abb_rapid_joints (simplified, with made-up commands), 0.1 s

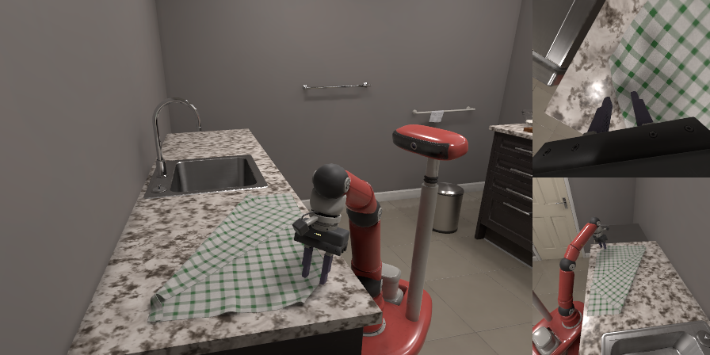R joints -9 15 -8 48 -2 106 -1, 531 21 944, 19 -6 -98, 3 -100 7, 34. Torso joints 183. Camera 1134 317 1415, -77 -54 -33, -57 82 -3
MoveAbsJ [-9.2,15.4,-7.7,47.8,-1.7,105.9,-1.0], v10, fine, tool0;
g_MoveTo 33.8;
Set_torso [182.7];

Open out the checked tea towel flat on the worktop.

MoveAbsJ [-9.1,15.9,-7.8,47.2,-1.7,106.9,-1.1], v30, fine, tool0;
